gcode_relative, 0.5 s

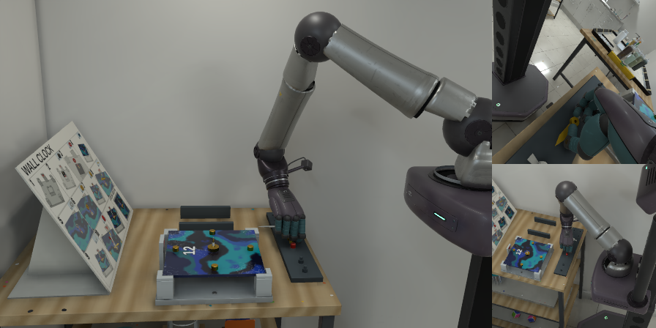R 354 -219 848, 0 0 -100, -30 95 0, 5, tips 18 32 106, 18 60 107, 6 44 74, -10 40 66, -21 40 59. Base. Camera 599 789 1352, -12 -95 -28, -99 11 4

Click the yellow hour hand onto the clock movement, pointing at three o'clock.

G91 G1 X0.0 Y0.0 Z0.0 A0.0 B0.0 C0.0 S0.0
M100 (thumb) 0.9 11.6 -3.5
M100 (index) 0.9 -7.1 -4.4
M100 (middle) 0.0 -0.2 -2.4
M100 (ring) 0.0 -0.6 -2.9
M100 (little) 0.7 -0.1 -2.6
